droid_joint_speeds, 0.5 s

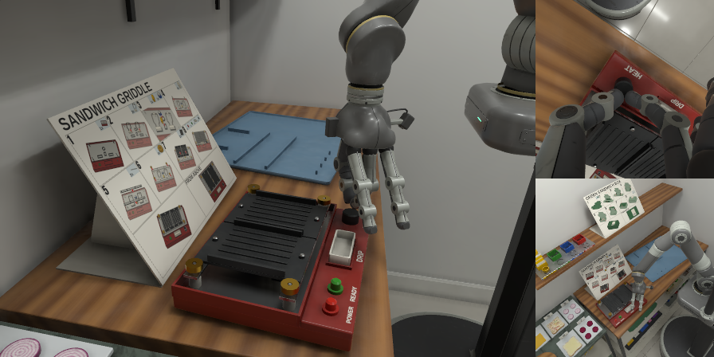R joints -32 25 7 124 -12 35 -88, 396 278 953, -2 3 -100, -49 87 3, 1, tips 0 -14 174, 30 114 166, 0 10 176, -30 116 164. Torso joints 829. Base. Camera 403 980 1301, 20 -89 -42, -97 -23 3

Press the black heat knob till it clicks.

[0.01, -0.15, 0.02, -0.02, -0.03, 0.20, -0.07, 0.84, 0.000, -0.006, 0.001, 0.000, 0.012, -0.011, 0.000, 0.007, 0.001, 0.000, 0.004, -0.003, 0.001, 0.000, 0.000, 0.000]
